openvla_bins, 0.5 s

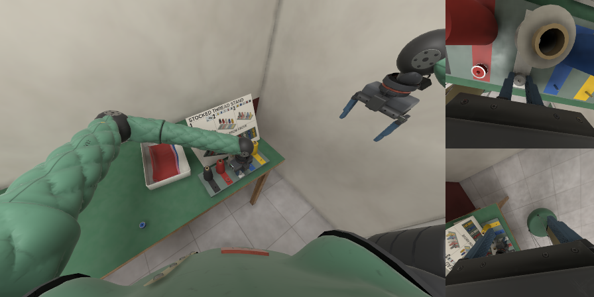R 451 -76 493, 0 64 77, 43 70 -57, 110. L 92 127 820, 0 64 77, 84 -42 35, 24. Base. Head -8 50. Camera 745, 0 -64 -77

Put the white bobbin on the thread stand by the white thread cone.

128 128 128 128 128 128 255 128 128 128 128 128 128 92 128 128 128 128 128
